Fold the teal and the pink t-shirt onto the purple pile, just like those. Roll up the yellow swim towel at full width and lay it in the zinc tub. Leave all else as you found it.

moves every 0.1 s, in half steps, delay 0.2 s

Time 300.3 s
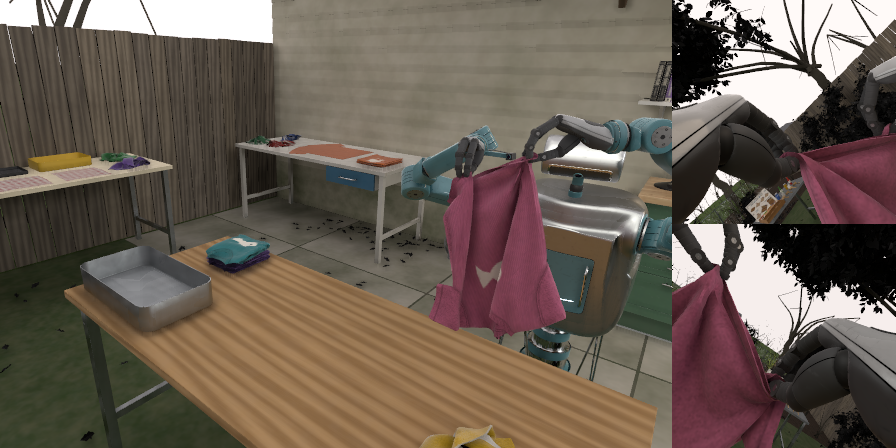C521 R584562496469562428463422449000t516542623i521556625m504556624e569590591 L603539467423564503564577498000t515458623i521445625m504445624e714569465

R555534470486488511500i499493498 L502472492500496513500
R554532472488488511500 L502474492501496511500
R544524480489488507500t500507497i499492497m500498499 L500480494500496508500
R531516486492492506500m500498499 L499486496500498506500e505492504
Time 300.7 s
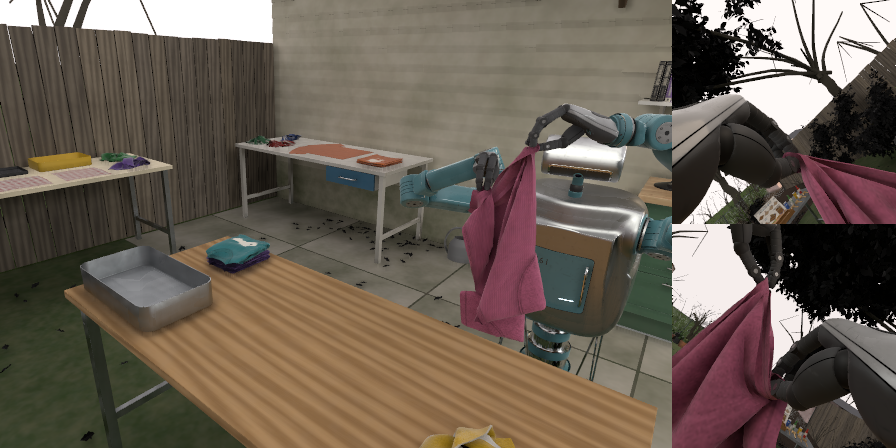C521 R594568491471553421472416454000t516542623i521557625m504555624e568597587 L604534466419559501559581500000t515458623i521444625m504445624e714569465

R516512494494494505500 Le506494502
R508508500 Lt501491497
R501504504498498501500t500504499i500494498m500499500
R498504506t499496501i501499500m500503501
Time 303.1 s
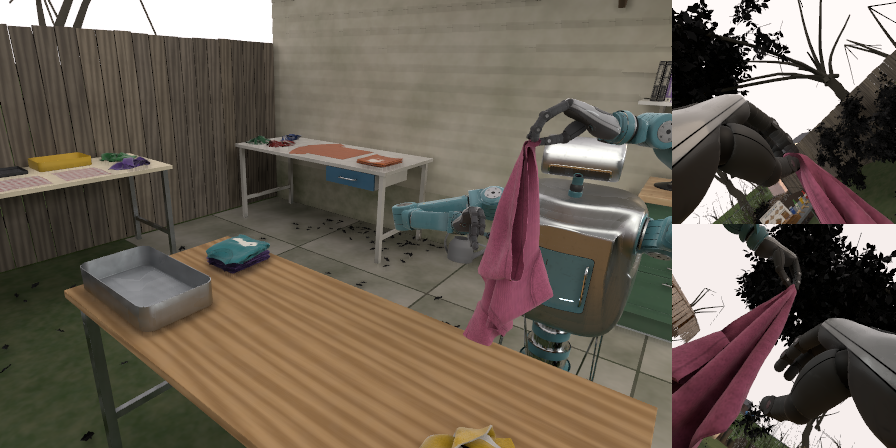C521 R593602502487531406495405469033t515523624i521571625m504570625e569627618 L603533465417556500556583500000t516458623i522445625m504446624e715568465

R500500500500500500500
R500500500
hold
hold
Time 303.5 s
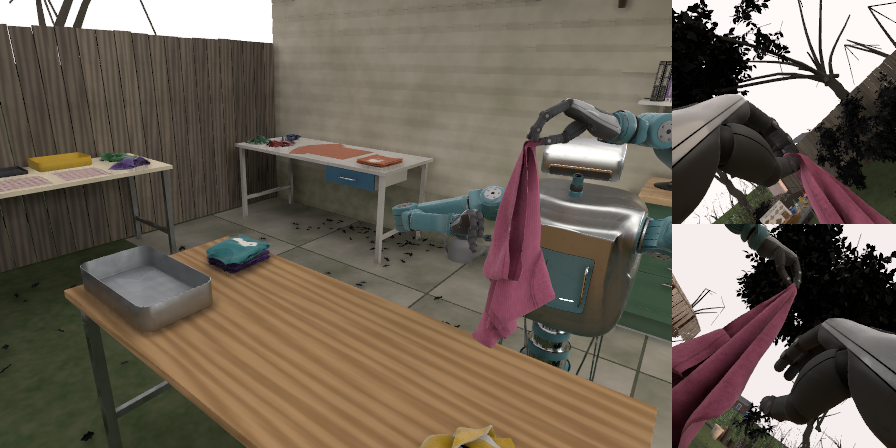C521 R593603502487531406496405469033t515523624i521571625m504570625e569628619 L603533465417556500556583500000t516458623i522445625m504446624e715568465

hold
hold
hold
hold
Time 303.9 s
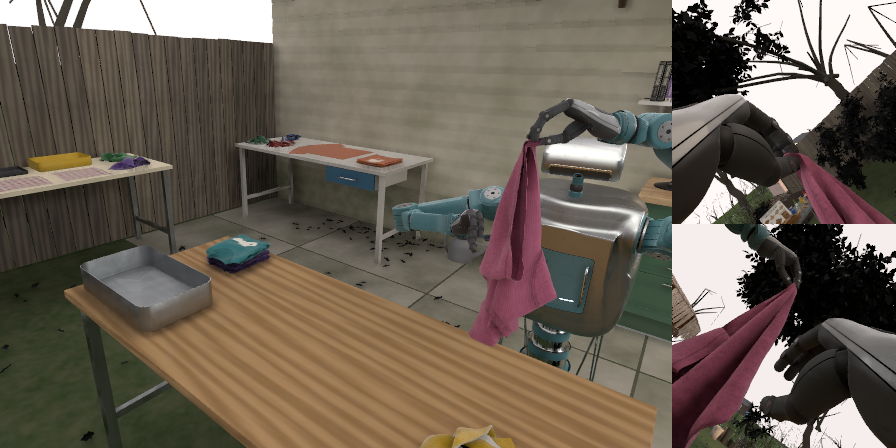C521 R593603502487531406495405469033t515523624i521571625m504570625e569628619 L603533465417556500556583500000t516458623i522445625m504446624e715568465

hold
hold
hold
hold
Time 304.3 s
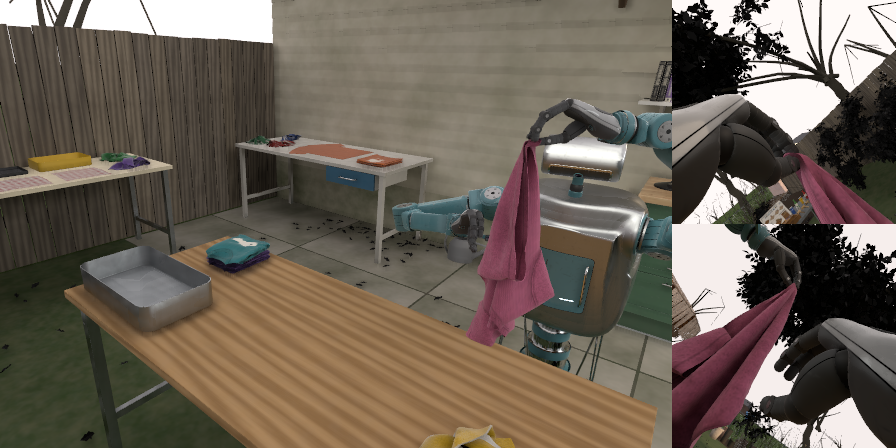C521 R593603502487531406495405469033t515523624i521571625m504570625e569628619 L603533465417556500556583500000t516458623i522445625m504446624e715568465

hold
hold
hold
hold
hold
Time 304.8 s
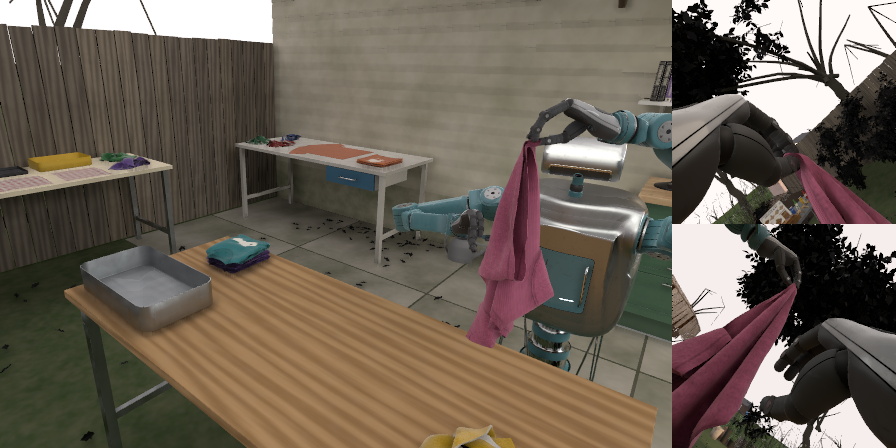C521 R593603502487531406495405469033t515523624i521571625m504570625e569628619 L603533465417556500556583500000t516458623i522445625m504446624e715568465

hold
hold
hold
hold
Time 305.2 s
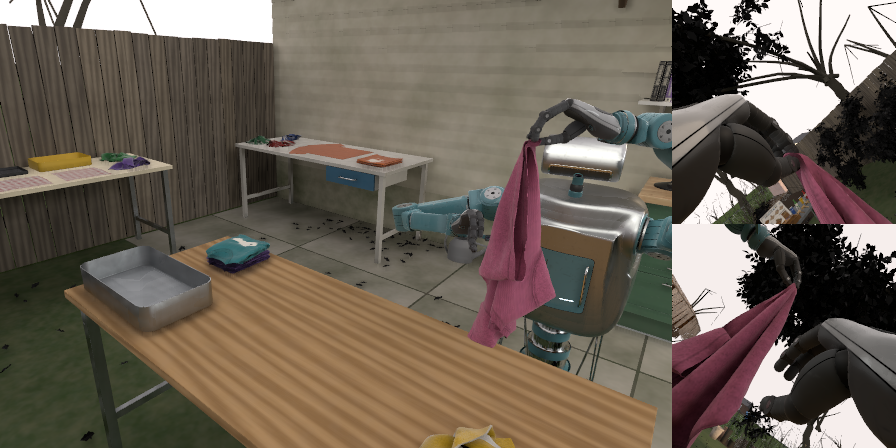C521 R593603502487531406495405469033t515523624i521571625m504570625e569628619 L603533465417556500556583500000t516458623i522445625m504446624e715568465

hold
hold
hold
hold
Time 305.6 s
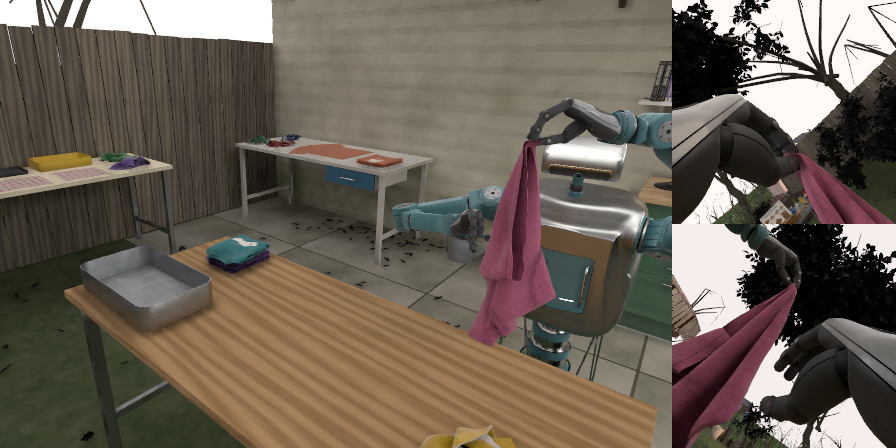C521 R593603502487531406495405469033t515523624i521571625m504570625e569628619 L603533465417556500556583500000t516458623i522445625m504446624e715568465

hold
R494500500498496501500 L502500501
R485502500494490500500 L504500501500502500500
R477504499492484500500 L504498501500504500500
R473504498489480501500 L506500502500506500500
R470504495487476500500 L507500504500508500500
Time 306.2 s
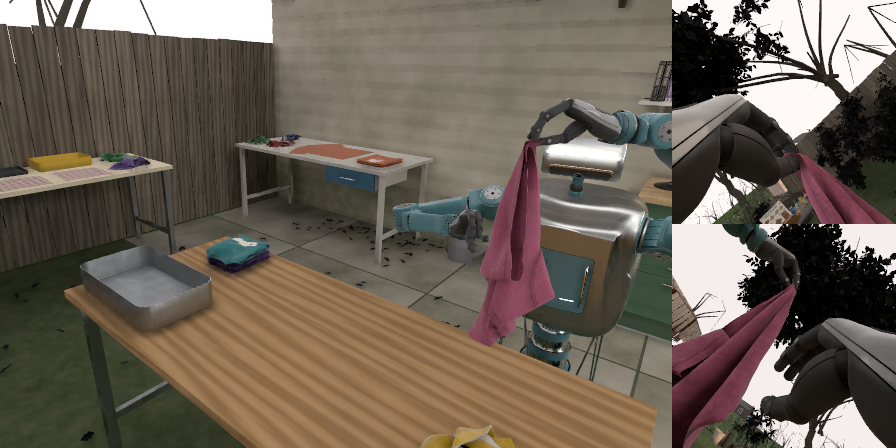C521 R592603502491528405497404472033t515523624i521571625m504570625e570630621 L604533465417556501556583499000t516458623i522445625m504446624e715568465

R469508491487472500500m500501500 L509500505500508500500
R467510490488474499500 L509498505500508500500
R467512490488476499500t500499500 L510500503500510500500
R471510491486476498500 L512500503500510500500
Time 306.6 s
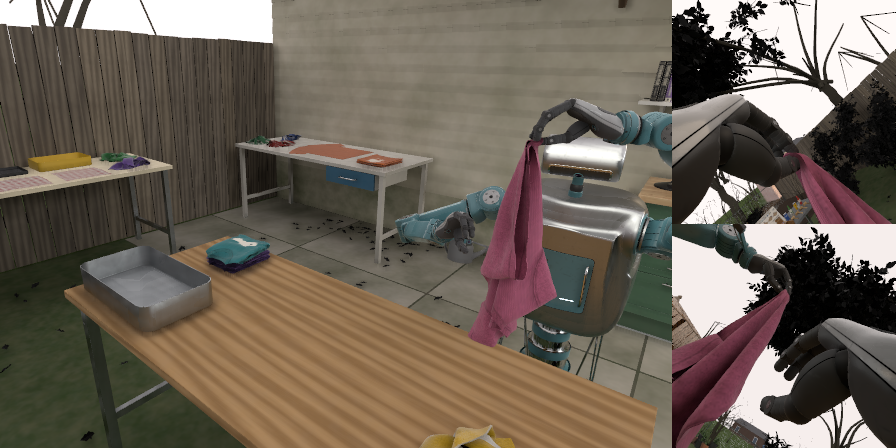C521 R586604501509520402502402480033t515523624i521571625m504571625e578649616 L605532466417556505556583496000t516458623i522445625m504446624e715570464

R476508489487474496500i500501500 L511500505500510500500
R481506488485474495500e535534425 L511500505500510500500
R485506487485474495500e527520429 L511500505500512500500
R486506485485476495500 L511500505500512500500m500502499
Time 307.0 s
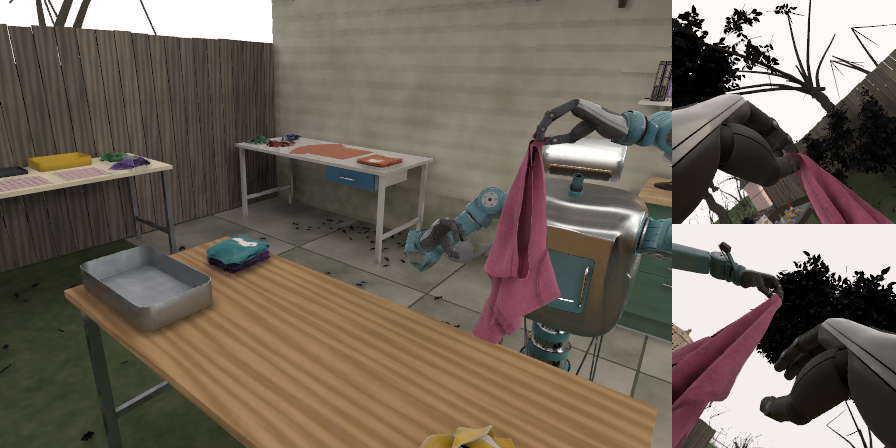C521 R581605499527511404502401490034t515522624i521571625m504571625e588663601 L608532467418556511556583492000t516458623i522445625m504446624e714573463

R488504486487476496500t500499500i500501500m500501500 L511500505500510500500
R490504485487476494500 L512500508500510500500
R492506483485476494500 L515498506500512500500
R496506480486476492500 L515500506500512500500
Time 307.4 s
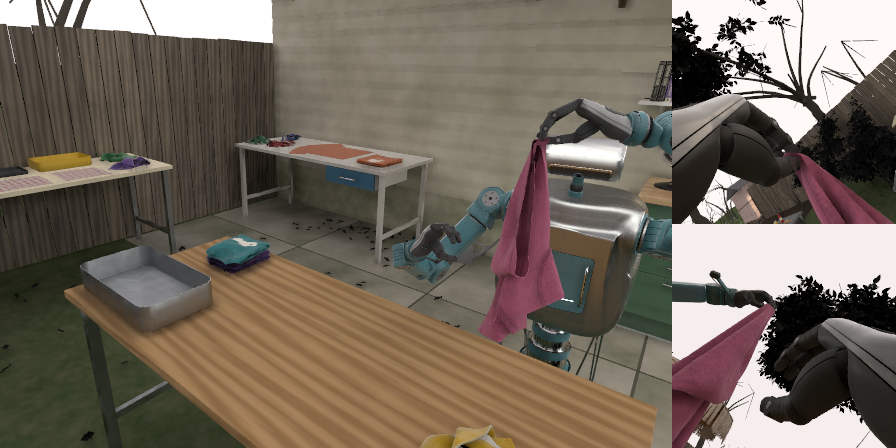C521 R578606496544499410500400501035t515522624i521572625m504572625e591663588 L610533469419556517555583488000t516458623i522445625m504446624e713575462

R501506477486478490500t501499500i500501500m500501500 L513500506500514500500
R506504473486478490500 L515500506500514500500
R509506469486478490500t500498500 L516500509502514501500
R514506469487478488500 L516500509502514501500
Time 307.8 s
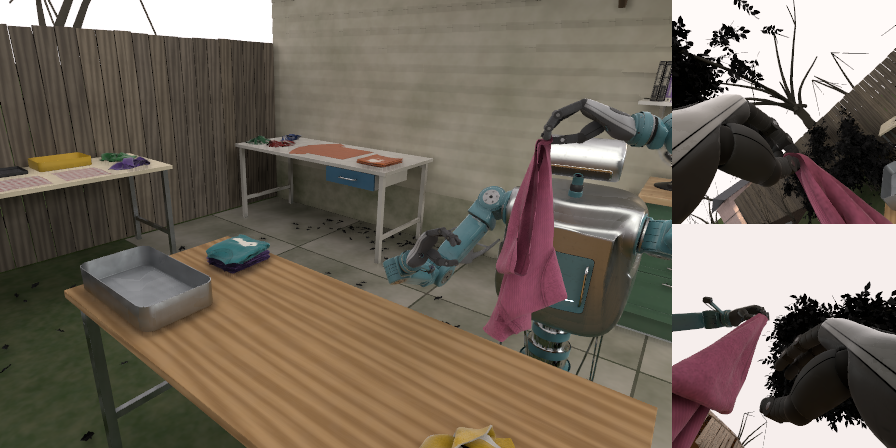C521 R578607492558486420492401511037t515521624i521573625m504573625e592659576 L613532471421556525553583483000t516458623i522445625m504446624e712577461

R517506465487476488500i500501500m501501500 L517500507500514500500
R521504464487476488500t500499500 L516500509500514500500
R523504463488478486500t500499500i500501500m500502500 L518500510500514500500
R523506465489482486500m500501500 L516500509500514500500
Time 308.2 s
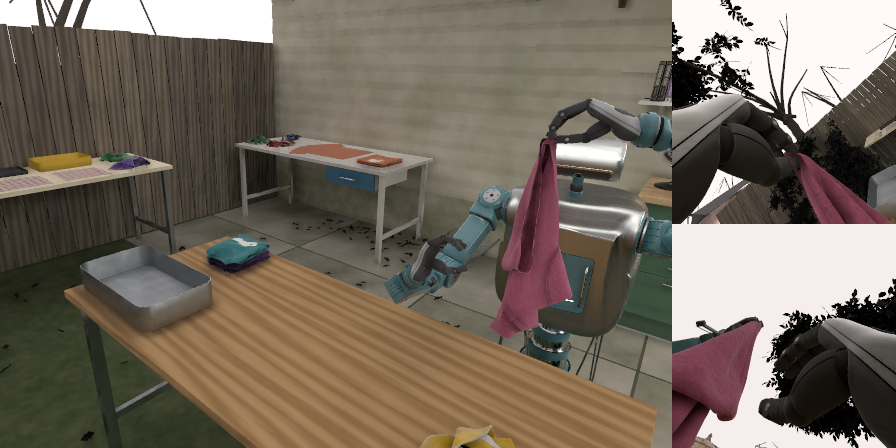C521 R582608486569473433481404519039t515520624i521574625m504574625e595652563 L617532473424556533551583478000t516458623i522445625m504446624e711578460

R521504471491484487500 L514500508500512500500
R517502478494488492500 L508500507501510498500
R511502484495492494500 L507498504
R507500492499496498500 L503498503500504500500
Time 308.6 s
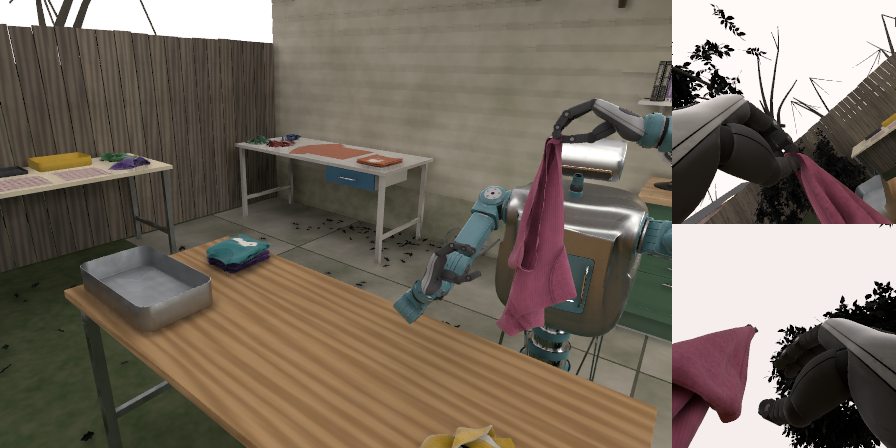C521 R587608480574461445469408523041t515519624i521574625m504575625e598643552 L620533475427556540549583473000t516458623i522445625m504446624e710579460

L502500501
R500500500
hold
hold
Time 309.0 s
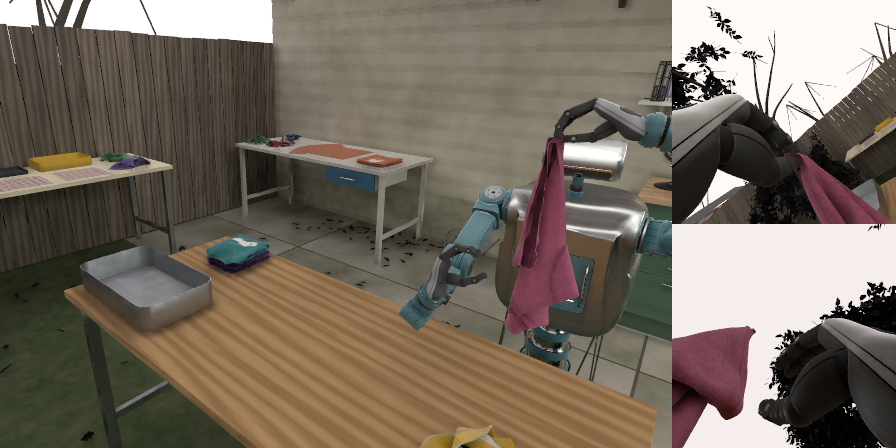C521 R588608478575459448467409523041t515519624i521575625m504575625e599640550 L621532475428556542548583472000t516458623i522445625m504446624e710579461

hold
hold
hold
hold
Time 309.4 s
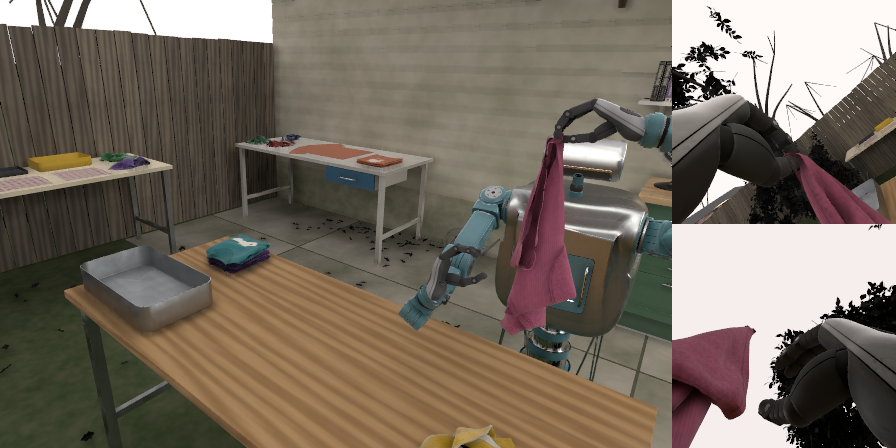C521 R588608478575459448467409523041t515519624i521575625m504575625e598640550 L621532475428556542548583472000t516458623i522445625m504446624e710579461

hold
hold
hold
hold
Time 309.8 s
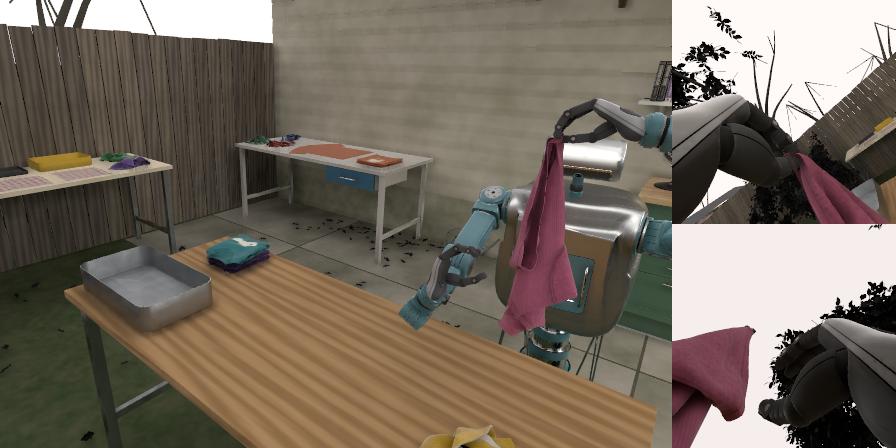C521 R588608478575459448467409523041t515519624i521575625m504575625e598640550 L621532475428556542548583472000t516458623i522445625m504446624e710579461

hold
hold
hold
hold
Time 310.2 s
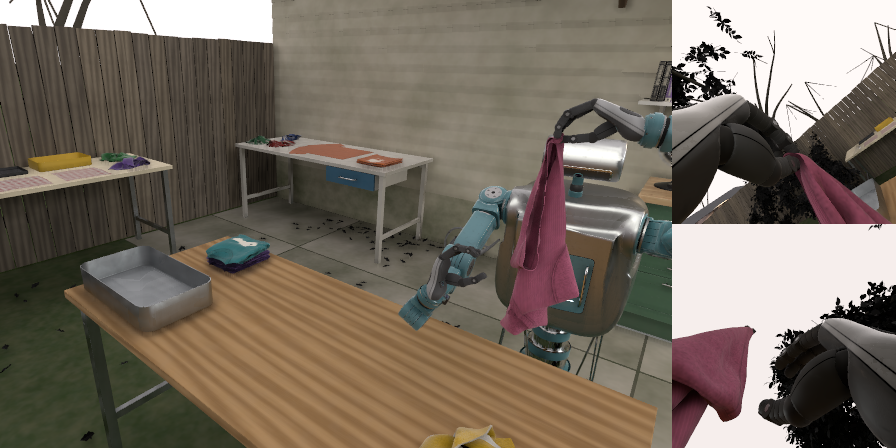C521 R588608478575459448467409523041t515519624i521575625m504575625e598640551 L621532475428556542548583472000t516458623i522445625m504446624e710579461

hold
hold
hold
hold
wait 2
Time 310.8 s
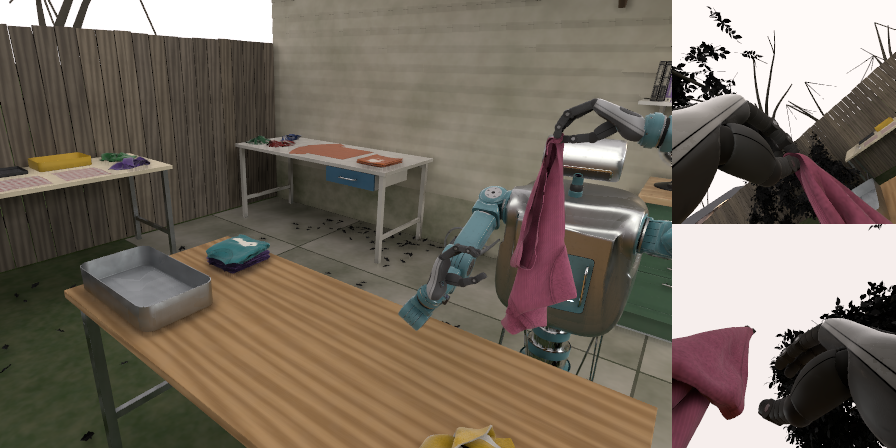C521 R588608478575459448467409523041t515519624i521575625m504575625e598640550 L621532475428556542548583472000t516458623i522445625m504446624e710579461

hold
hold
R505500497499496498500
R512500493497494495500
R523498486498492493500
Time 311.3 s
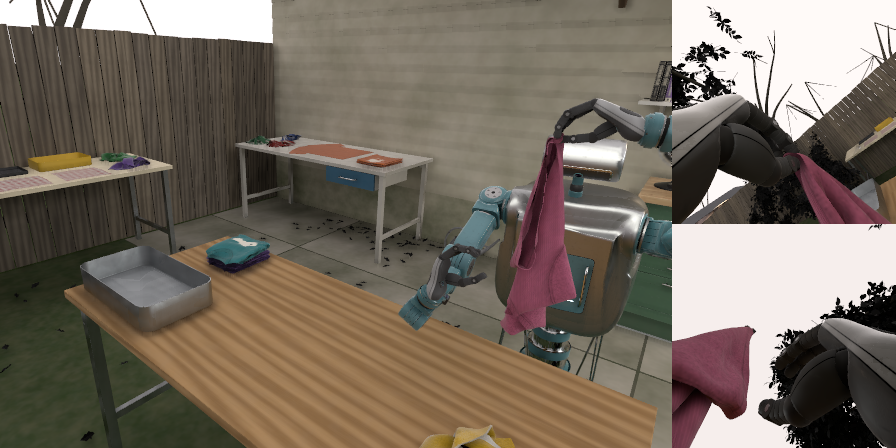C521 R588608478575459448467409523041t515519624i521575625m504575625e599639550 L621532475428556542548583472000t516458623i522445625m504446624e710579461

R528496483498488491500
R535494481497488489500
R537490480497490489500e522474475
R537490480498492493500e523482480
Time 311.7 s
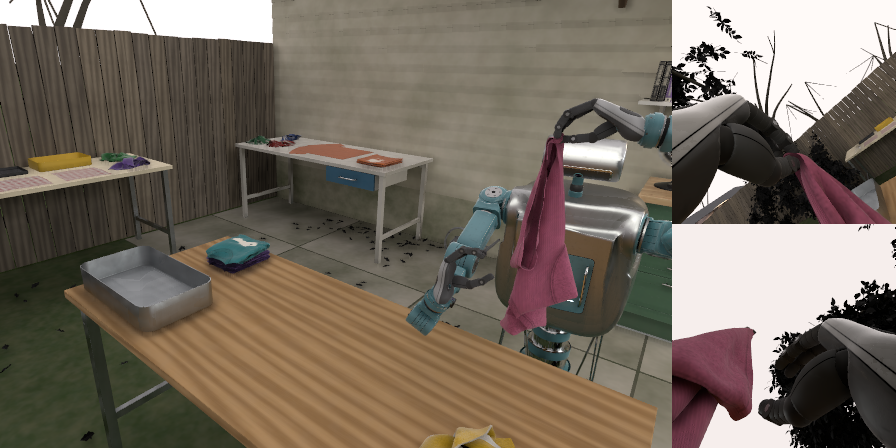C521 R593607476576454454460411522041t515519624i521575625m504575625e602634545 L621532475428556542548583472000t516458623i522445625m504446624e710579461

R535488479e519494487
R533486479500498500500e517502492
R532484478e514506496
R528482481e510516501
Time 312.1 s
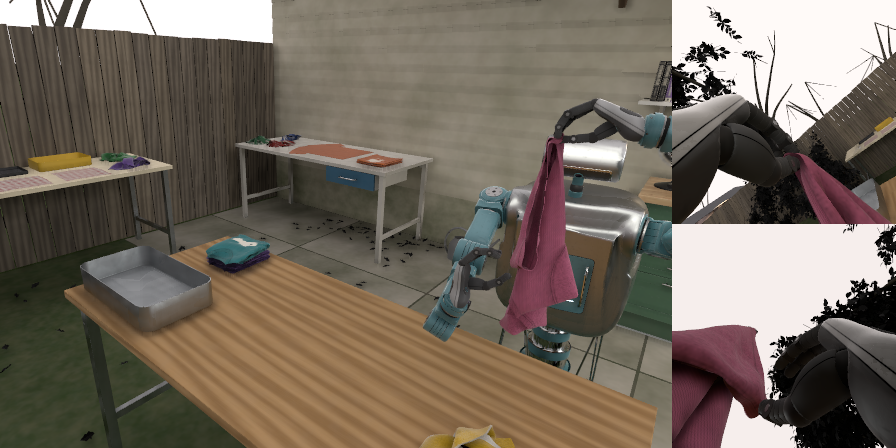C521 R600605471576450458455413521041t515519624i521575625m504575625e606632542 L621532475428556542549583472000t516458623i522445625m504446624e710579461

R525484487e507516504
R517486491e506510502
R512492493e502504501
R506496495
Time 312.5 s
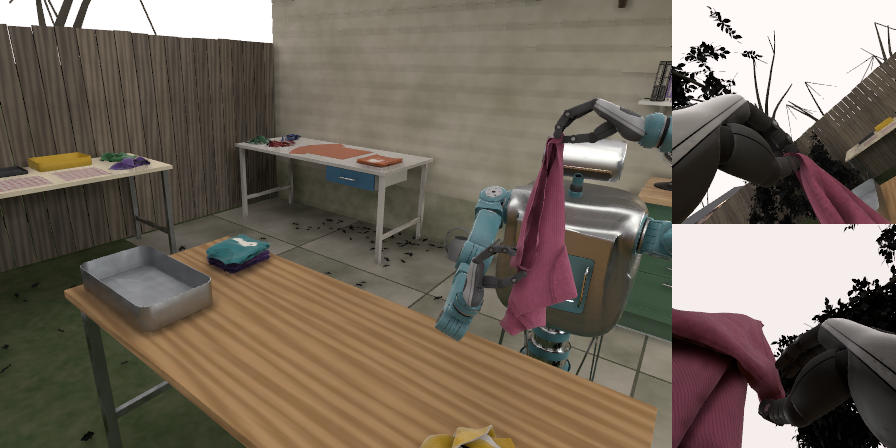C521 R606601468576450458455413521041t515519624i521575625m504575625e608634542 L621532475428556542548583472000t516458623i522445625m504446624e710579461

hold
hold
hold
hold
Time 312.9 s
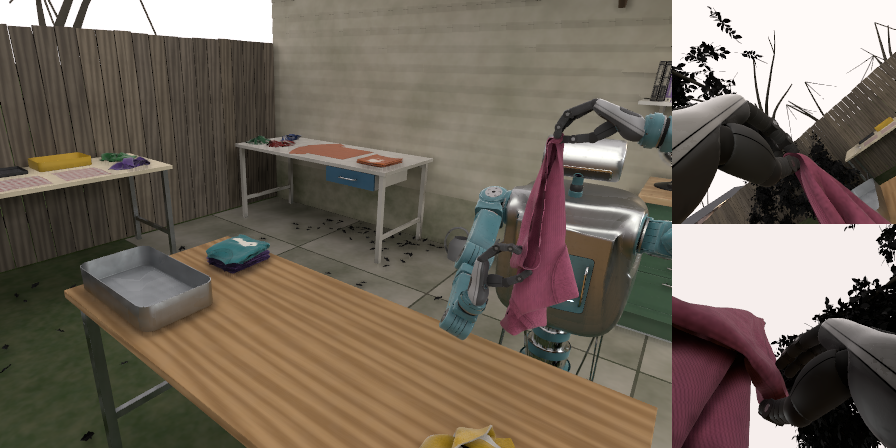C521 R607601467576450458455413521041t515519624i521575625m504575625e608635542 L621532475428556542548583472000t516458623i522445625m504446624e710579461

hold
hold
hold
hold
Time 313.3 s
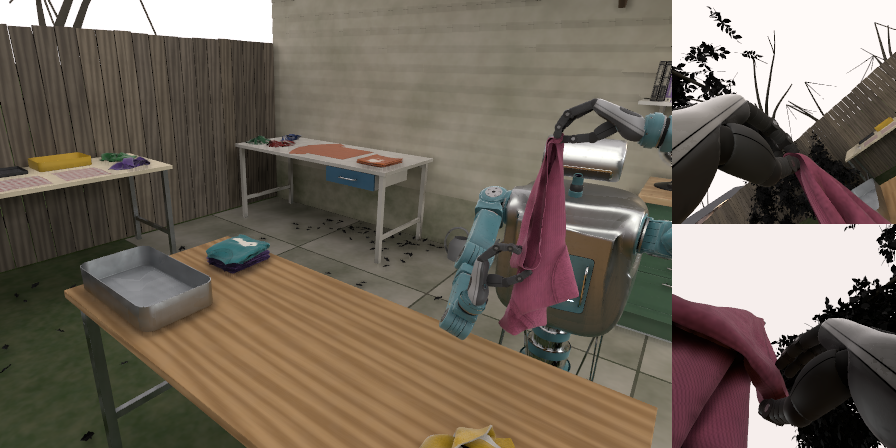C521 R607601467576450458455413521040t515519624i521574625m504574625e608635542 L621532475428556542548583472000t516458623i522445625m504446624e710579461

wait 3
Rt500501500i500499500m500499500
Rt500503500i500498500
Rt501508499i499495499m500497499
R502498499t501513498i499492499m500495499
Rt501513498i500492499m500495499
Rt500510498i500493499m500495499
Rm500496500
Rt500504499i500496499m500496500
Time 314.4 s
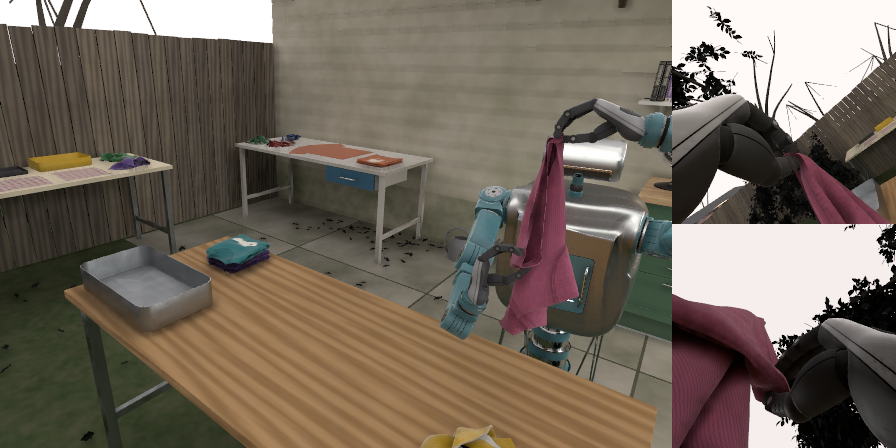C521 R608600467576450458455413521018t516534622i521565624m504569624e608635542 L621532475428556542548583472000t516458623i522445625m504446624e710579461

Rt500501500i500498500
R502498499t500503500i500497500m500497500
hold
Rt500504499i500496499m500497499e493496502
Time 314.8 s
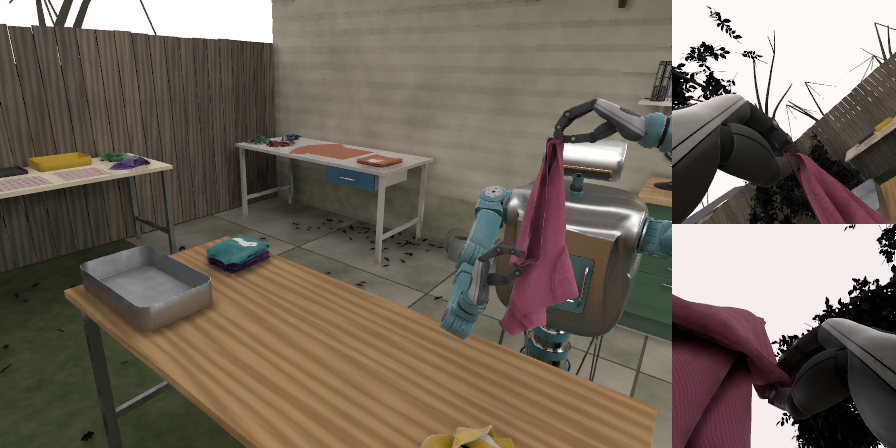C521 R608600467576450458455413521012t516537622i521561624m504565624e608635542 L621532475428556542548583472000t516458623i522445625m504446624e710579461

Rt500503499m500497499
R500500500t500503499i500497499
R502500499t500503500i500498500m500498500
hold
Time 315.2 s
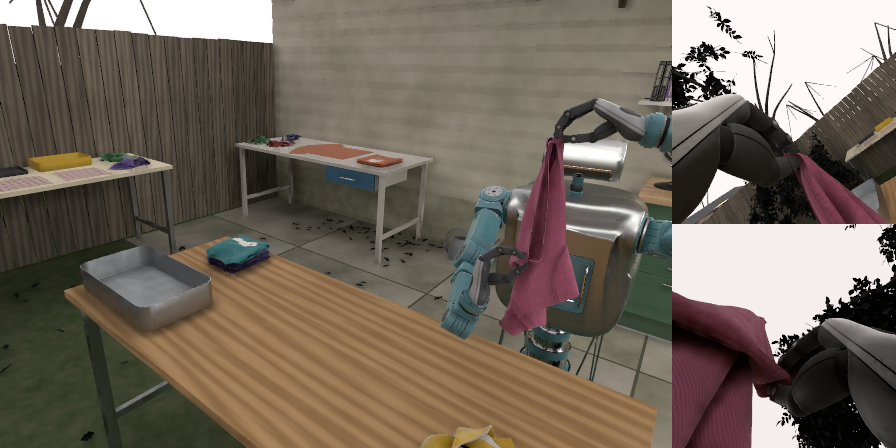C521 R608600467576450458455413521004t516540621i521558623m504562624e607634542 L621532475428556542548583472000t516458623i522445625m504446624e710579461

Rt500502500i500498500m500498500
hold
Rt500503499i500497499m500498500
R502498499i500496499m500498500
Rt500504499
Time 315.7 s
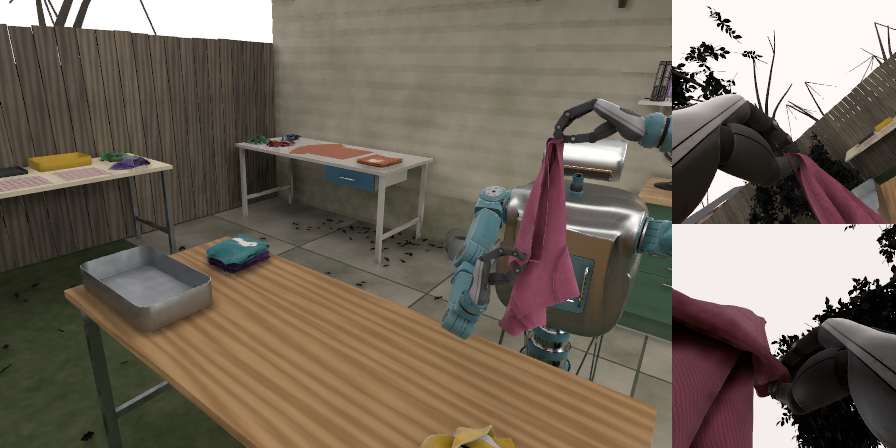C521 R608600467576450458455413521001t516542621i521557623m504559624e608634542 L621532475428556542548583472000t516458623i522445625m504446624e710579461

hold
Rm500499500
Rt500504499e493498502
R502500499i500496499m500499500
Rm500499500
